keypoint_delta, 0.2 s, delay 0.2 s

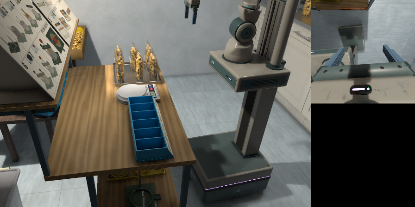R 204 448 1575, 0 100 0, -25 0 97, 110. Base. Camera 747, 1 55 84, 100 -1 0

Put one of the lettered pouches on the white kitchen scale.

B510500510
